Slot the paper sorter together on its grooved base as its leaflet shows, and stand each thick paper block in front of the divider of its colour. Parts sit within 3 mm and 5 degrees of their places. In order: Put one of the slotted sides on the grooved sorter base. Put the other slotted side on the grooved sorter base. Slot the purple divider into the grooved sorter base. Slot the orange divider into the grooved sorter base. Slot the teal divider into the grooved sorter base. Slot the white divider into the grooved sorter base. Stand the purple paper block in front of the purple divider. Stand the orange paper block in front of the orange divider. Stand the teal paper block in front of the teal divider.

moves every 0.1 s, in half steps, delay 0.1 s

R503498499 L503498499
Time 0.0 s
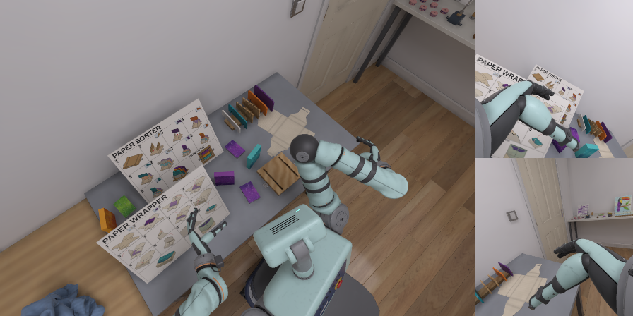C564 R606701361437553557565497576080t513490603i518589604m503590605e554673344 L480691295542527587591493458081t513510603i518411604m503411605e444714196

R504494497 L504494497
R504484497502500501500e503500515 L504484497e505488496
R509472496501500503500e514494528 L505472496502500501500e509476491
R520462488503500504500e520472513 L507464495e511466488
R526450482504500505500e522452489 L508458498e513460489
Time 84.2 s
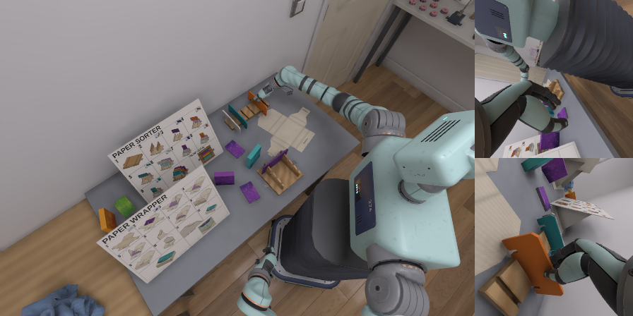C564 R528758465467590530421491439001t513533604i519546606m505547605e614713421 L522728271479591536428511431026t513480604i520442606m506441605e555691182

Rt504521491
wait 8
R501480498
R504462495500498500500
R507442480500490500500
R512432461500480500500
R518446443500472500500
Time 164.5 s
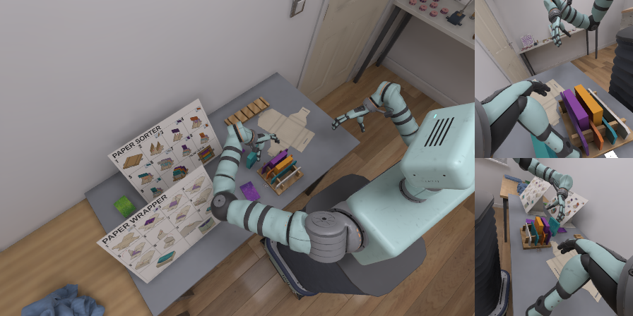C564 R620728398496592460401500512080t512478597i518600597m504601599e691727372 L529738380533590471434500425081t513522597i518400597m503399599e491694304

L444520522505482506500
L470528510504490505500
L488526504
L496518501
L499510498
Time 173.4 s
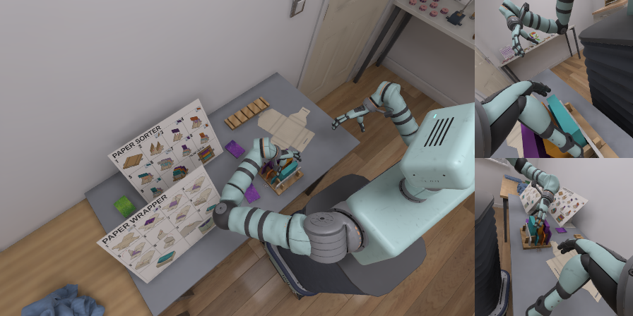C564 R620728398496592460401500512080t512478597i518600597m504601599e691727372 L556743362523593472417503444081t513522597i518399597m503398598e492699299

L485422454i500501500m500501501
L479426436
L476438428
L479454438
L484468455
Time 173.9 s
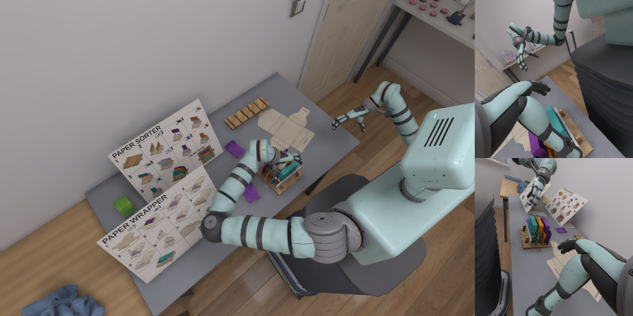C564 R620728398496592460401500512080t512478597i518600597m504601599e691727372 L550726347523593472417503444081t513521597i518400598m503399598e484689285

L491478472
L497486482
L496490488
L498492491
hold
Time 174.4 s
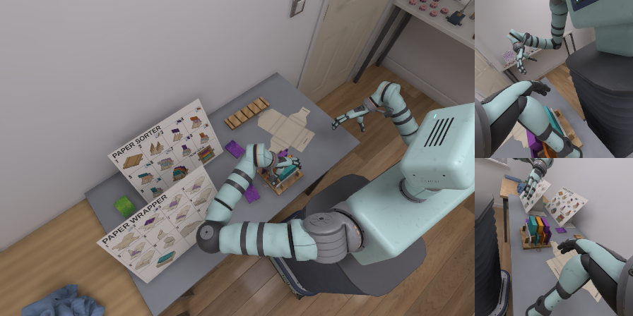C564 R620728398496592460401500512080t512478597i518600597m504601599e691727372 L548722342523593471417503444081t513521597i518400598m503399599e483686280

hold
L500498497
hold
hold
hold
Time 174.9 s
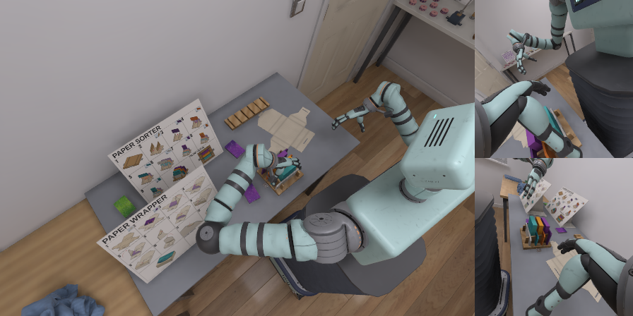C564 R620728398496592460401500512080t512478597i518600597m504601599e691727372 L548722342523593471417503444081t513521597i518400598m503399599e483686280

hold
hold
hold
hold
hold
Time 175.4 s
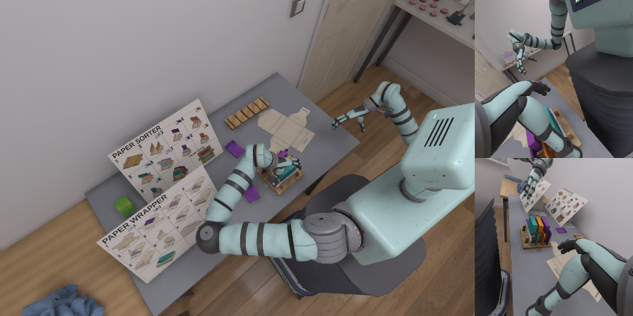C564 R620728398496592460401500512080t512478597i518600597m504601599e691727372 L548722342523593471417503444081t513521597i518400598m503399599e483686280

done
